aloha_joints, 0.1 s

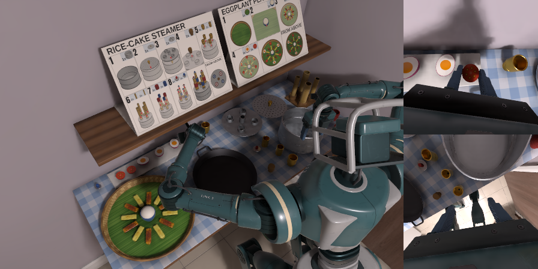R joints 117 47 -96 125 113 -91 -100, 335 -154 187, 0 0 -100, -4 -100 0, 76. L joints 73 53 -79 93 -126 60 46, 614 294 48, 60 0 -80, 0 -100 0, 36. Torso joints 267. Base. Camera -276 567 1090, 63 -24 -74, -36 -93 0
[1.280, 0.933, -1.379, 1.622, -2.194, 1.051, 0.809, 0.33, 2.039, 0.819, -1.672, 2.185, 1.974, -1.593, -1.747, 0.69, 0.267, 0.000, 0.000, 0.000]

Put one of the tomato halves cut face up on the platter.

[1.276, 1.043, -1.359, 1.677, -2.128, 1.023, 0.720, 0.31, 2.040, 0.819, -1.671, 2.185, 1.974, -1.593, -1.746, 0.69, 0.267, 0.000, 0.000, 0.000]
